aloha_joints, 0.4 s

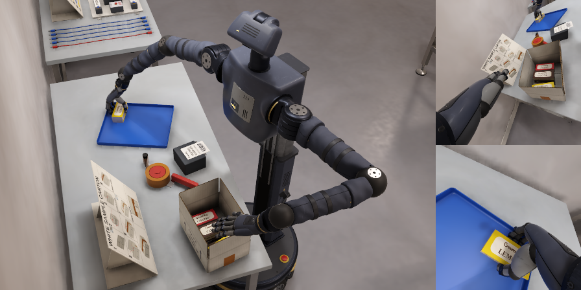R joints 12 74 -60 44 136 -27 -22, 312 -722 30, -13 24 -96, 77 -59 -26, 51, tips 16 13 124, 21 79 125, 4 79 125, -12 78 122, -27 75 110. L joints 98 96 -100 111 117 -63 -51, 401 390 341, 0 0 -100, -50 87 0, 30, tips 55 -104 74, 27 -144 97, 4 -153 102, -17 -144 98, -40 -122 85. Torso joints 829. Base. Camera 1007 1023 1648, -43 -56 -71, -81 59 2
[1.710, 1.667, -1.743, 1.944, 2.039, -1.099, -0.893, 0.31, 0.055, -0.104, 0.074, 0.027, -0.144, 0.097, 0.004, -0.153, 0.102, -0.017, -0.144, 0.098, -0.040, -0.122, 0.085, 0.207, 1.300, -1.046, 0.772, 2.371, -0.465, -0.379, 0.53, 0.016, 0.013, 0.124, 0.021, 0.079, 0.125, 0.004, 0.079, 0.125, -0.012, 0.078, 0.122, -0.027, 0.075, 0.110, 0.829, 0.000, 0.000, 0.000]

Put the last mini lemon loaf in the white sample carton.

[1.709, 1.668, -1.744, 1.943, 2.040, -1.099, -0.895, 0.31, 0.056, -0.105, 0.075, 0.027, -0.144, 0.097, 0.005, -0.153, 0.102, -0.018, -0.144, 0.097, -0.040, -0.123, 0.085, 0.185, 1.419, -1.059, 0.922, 2.357, -0.441, -0.292, 0.37, 0.015, 0.027, 0.123, 0.021, 0.070, 0.124, 0.004, 0.073, 0.124, -0.012, 0.077, 0.122, -0.027, 0.074, 0.110, 0.829, 0.000, 0.000, 0.000]
